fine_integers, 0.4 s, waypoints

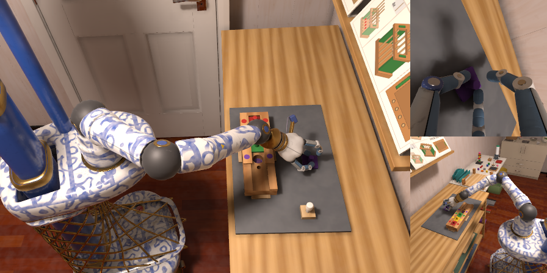R 693 -234 45, 73 -15 -67, 15 -92 37, 31, tips 0 -24 147, 20 12 146, -21 11 147. Base. Camera 203 -817 1093, 14 59 -79, 95 -31 -6
69348,-23378,4548,25989,4187,11036,3107,0,-2358,14683,2017,1203,14637,-2057,1143,14665,0,0,0

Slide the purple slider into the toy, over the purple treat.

69328,-23399,4570,26051,4313,10974,2070,0,-1558,14683,1972,1166,14633,-1357,743,14665,-23,-15,7
